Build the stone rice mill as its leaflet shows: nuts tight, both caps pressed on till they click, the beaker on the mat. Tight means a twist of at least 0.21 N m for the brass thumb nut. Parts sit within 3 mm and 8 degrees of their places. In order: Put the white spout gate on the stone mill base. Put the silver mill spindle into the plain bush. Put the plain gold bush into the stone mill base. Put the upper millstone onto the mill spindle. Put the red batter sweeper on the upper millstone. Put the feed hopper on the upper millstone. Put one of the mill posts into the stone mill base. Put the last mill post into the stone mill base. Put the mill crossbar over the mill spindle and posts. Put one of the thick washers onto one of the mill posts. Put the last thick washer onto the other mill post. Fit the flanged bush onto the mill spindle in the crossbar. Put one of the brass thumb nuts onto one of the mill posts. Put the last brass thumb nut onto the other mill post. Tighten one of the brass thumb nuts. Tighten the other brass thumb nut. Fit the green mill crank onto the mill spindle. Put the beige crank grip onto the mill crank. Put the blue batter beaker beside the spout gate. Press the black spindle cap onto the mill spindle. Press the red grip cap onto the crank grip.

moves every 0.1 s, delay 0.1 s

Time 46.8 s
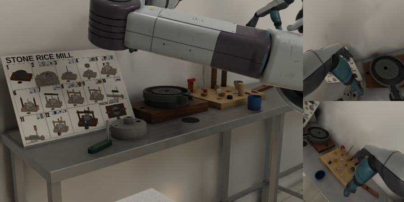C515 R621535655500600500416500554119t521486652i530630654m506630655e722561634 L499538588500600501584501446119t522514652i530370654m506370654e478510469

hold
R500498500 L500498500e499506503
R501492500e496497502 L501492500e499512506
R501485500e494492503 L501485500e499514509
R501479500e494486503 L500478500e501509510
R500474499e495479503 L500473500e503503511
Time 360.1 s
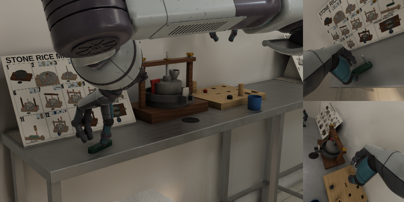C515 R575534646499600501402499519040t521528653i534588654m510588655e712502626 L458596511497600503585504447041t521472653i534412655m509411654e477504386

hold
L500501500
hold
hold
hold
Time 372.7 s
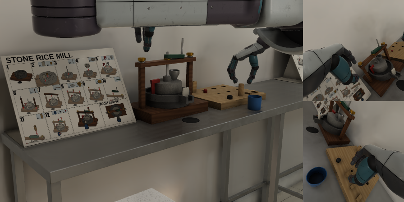C515 R599581656496600501403496524038t521529653i534587654m509587654e733508613 L494530566497590543524542412040t522472653i534411655m509412654e465500410

hold
R498506501t500501500i500499500m500498500
R497511501500500501500t500504500i500496500m500495500
R498514501
R500512500t500504500i500496500m500495500
R500509500t500503500i500496500m500495500
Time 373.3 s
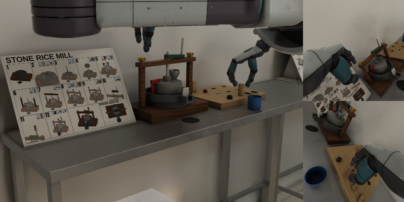C515 R598585656495600501403495524031t521532653i534584654m509583654e732509613 L494530566497590543524542412040t522472653i534411655m509412654e465500410

R500506500t500503500i500496500m500495500
Rt500503500i500496500m500495500
Rt500503500i500496500m500495500
Rt500503500i500496500m500495500
Rt500504500i500496500m500495500
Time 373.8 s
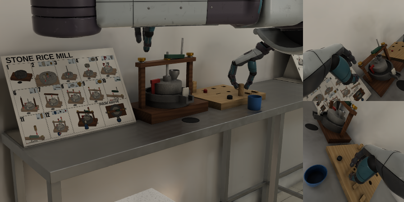C515 R598587656495600501403495524020t522536653i534578654m509575654e732510613 L494530566497590543524542412040t522472653i534411655m509412654e465500410

Rt500504500i500496500m500495500
Rt500499500i500496500m500498500
Rt499500500i499500500
Rt500506498i499499499m500497498
Rt501513497i499497499m500495498
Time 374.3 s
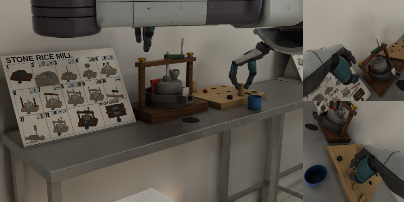C515 R598587656495600501403495524016t522536653i534574655m509572655e732510613 L494530566497590543524542412040t522472653i534411655m509412654e465500410

Rt501516496i499494498m500494497
hold
Ri499493498m499493497
Rt500510497i499494498m499494497
R499494499t500508498i499495499m499495498
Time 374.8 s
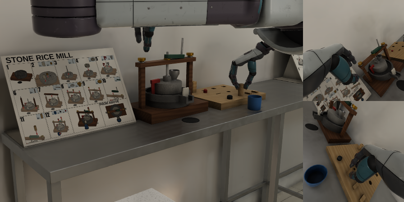C515 R598587656495600501403495524013t522540653i534574654m509572654e732510613 L494530566497590543524542412040t522472653i534411655m509412654e465500410

R497483499m500495498
R488472496
R476466491500500501500e488496509
R466463486500499501500t500510497e481496514
R461461484499499501500t500509498
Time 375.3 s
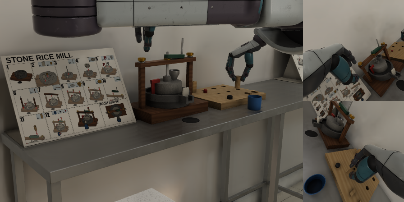C515 R592576654494600501403494524013t522539653i533574655m509571654e730509615 L494530566497590543524542412040t522472653i534411655m509412654e465500410

R459459484
R459459483499499501500
R459459483
R459459483499499501500
R458458483
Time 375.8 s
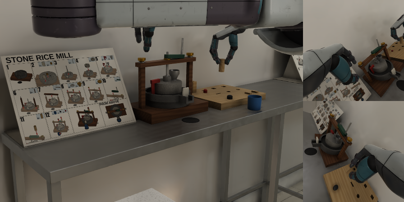C515 R572556645493600500403493523013t522539653i533574655m509571654e717508623 L494530566497590543524542412040t522472653i534411655m509412654e465500410

R458459483500498501500e461491518
R458459482500498501500e460488517
R459458483e458488516
R460459483499499501500e458488514
R459459484e456486513
